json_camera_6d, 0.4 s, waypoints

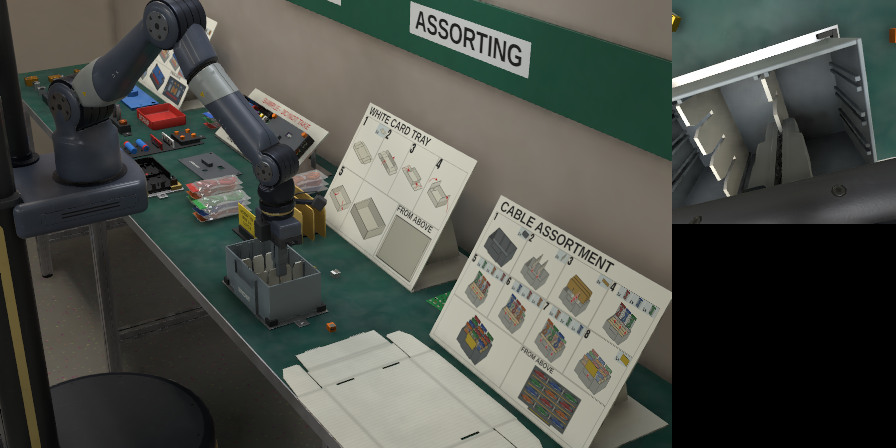R -112 89 1911, 1 90 44, 51 38 -78, 2. Base. Camera 1000, 0 -90 -44
{"arm": {"position": [-0.112, 0.089, 1.911], "rotation": [0.863, -0.228, 0.451, 0.505, 0.376, -0.777], "gripper": 0.002}, "base": [0.000, 0.000, 0.000]}

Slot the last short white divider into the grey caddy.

{"arm": {"position": [-0.112, 0.090, 1.911], "rotation": [0.863, -0.229, 0.450, 0.505, 0.381, -0.775], "gripper": 0.016}, "base": [0.000, 0.000, 0.001]}
